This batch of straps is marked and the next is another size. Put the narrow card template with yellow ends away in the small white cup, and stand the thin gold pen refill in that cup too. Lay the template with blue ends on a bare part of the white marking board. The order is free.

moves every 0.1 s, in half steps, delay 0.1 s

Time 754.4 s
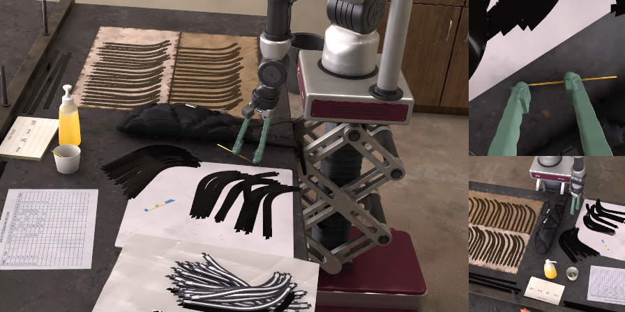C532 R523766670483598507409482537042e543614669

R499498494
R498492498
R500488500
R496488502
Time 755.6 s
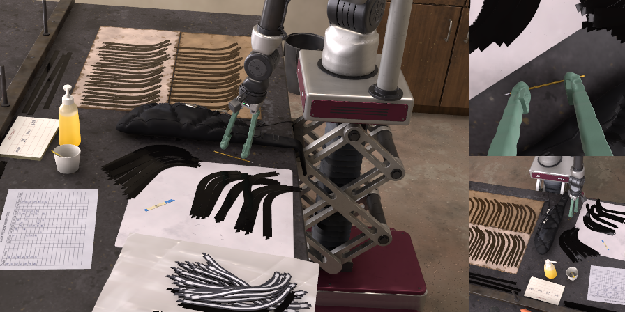C532 R515762671484598507409482537042e549612667

R472502520488502477500
R474502520490504477500
R476502520490504477500
R479502516492502479500
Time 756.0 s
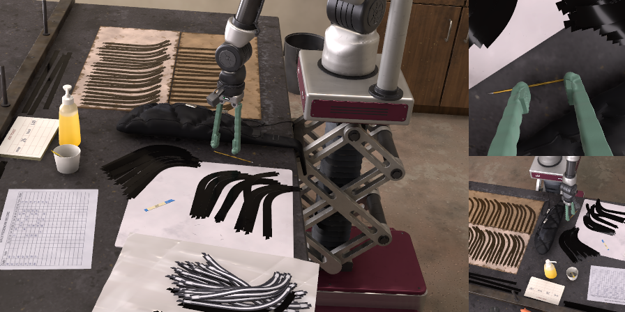C532 R508763675504600498409504540042e540615672

R487500511495500488500
hold
hold
hold
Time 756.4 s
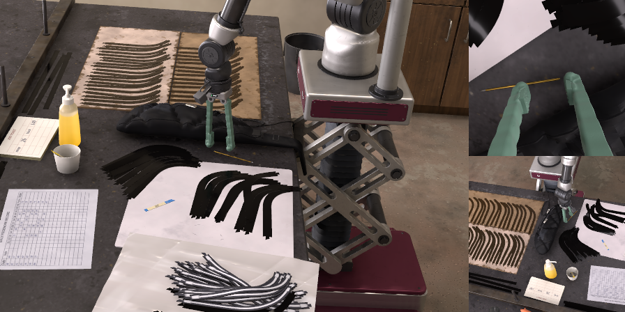C532 R506763677509599496409510540042e537616673

hold
R504500498
hold
R504500498
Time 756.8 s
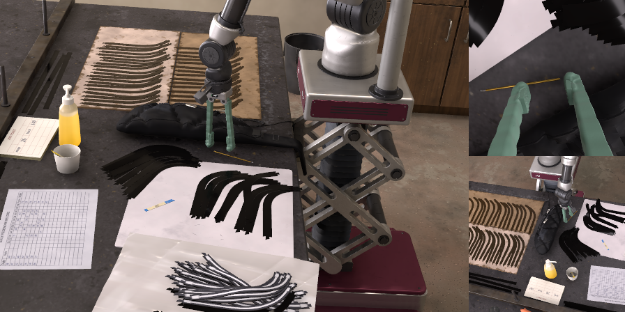C532 R506763677509600496409510540042e537616673

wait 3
R502500500
R500506502498502500500
R500510502
R500510502
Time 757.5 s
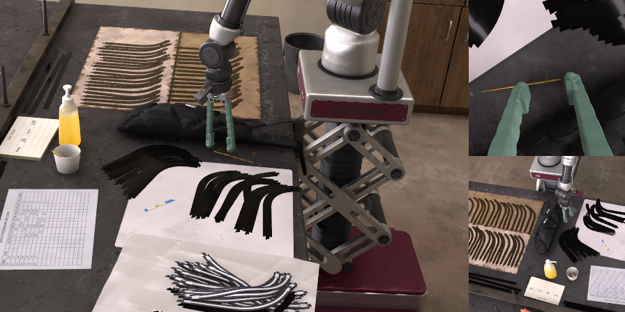C532 R506764677509599496409510541042e535617674

R502508500
R504508500
R502508500
R502508500
